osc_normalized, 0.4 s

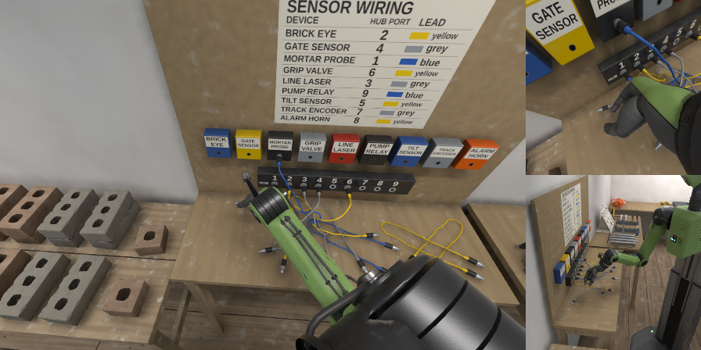R 525 -260 962, 60 39 -70, 20 -92 -35, 15, tips 15 26 124, 15 68 125, 6 44 75, -10 40 67. Base. Head -34 46. Camera 117 -46 1554, 58 -39 -72, -56 -83 0

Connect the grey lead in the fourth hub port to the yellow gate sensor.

[0.119, -0.026, -0.289, -0.231, -0.177, 0.334, 0.68, 0.000, 0.000, 0.000, 0.000, 0.000, 0.000, 0.000, 0.000, 0.000, 0.000, 0.000, 0.000, 0.000, 0.000, 0.000, 0.000, 0.000]
